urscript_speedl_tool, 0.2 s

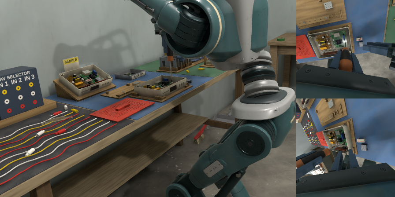R 136 258 1363, -41 75 -53, 46 67 59, 20. L 79 203 1298, 1 100 -1, 88 0 47, 29. Base. Camera 376, -3 31 95, 100 8 0

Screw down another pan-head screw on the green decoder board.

speedl(in_tool([0.000, 0.000, 0.000, 0.00, 0.00, 0.00]), a=5) # right
rq_move(209) # right
speedl(in_tool([-0.006, 0.012, 0.001, 0.03, 0.03, 2.26]), a=5) # left
rq_move(255) # left
set_base([0.000, 0.000, 0.00])
